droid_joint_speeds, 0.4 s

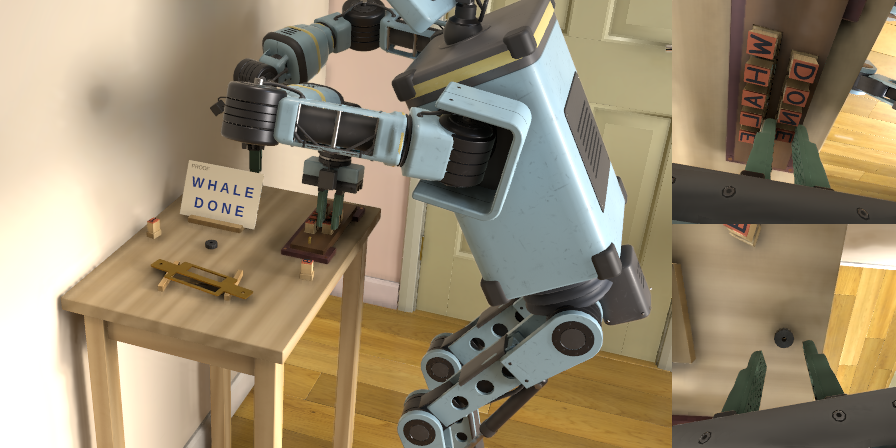R joints 125 15 -106 83 -82 77 -130, 545 -51 60, 0 -1 -100, 29 -96 1, 39. L joints 127 19 -110 127 -91 81 16, 335 81 42, 1 18 -98, -100 1 -1, 18. Torso joints 379. Base. Camera -129 1587 863, 25 -85 -46, -95 -31 5

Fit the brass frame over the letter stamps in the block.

[0.00, 0.00, 0.00, 0.01, 0.00, 0.00, 0.01, 0.65, 0.10, 0.06, 0.10, 0.06, 0.10, 0.06, 0.03, 0.70, 0.000, 0.000, 0.000, 0.000]
